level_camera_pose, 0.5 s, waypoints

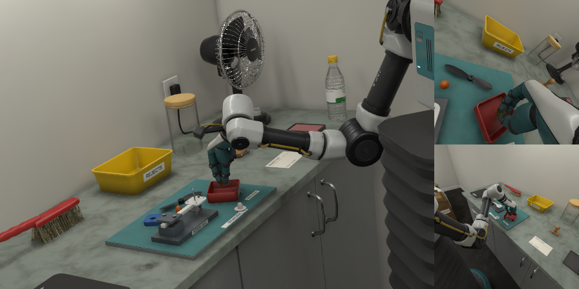R -77 676 1760, 0 100 0, -47 0 88, 4, tips 15 37 124, 24 55 125, 6 57 126, -10 43 56, -22 42 51. Base. Camera 742, -4 31 95, 99 14 0
R481669690500600500453500588004t500500500i500500500m500500500r500500500l500500500 B500500500

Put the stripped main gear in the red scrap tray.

R480675690501600500453500588000t501512496i499496499m500493497l501499500
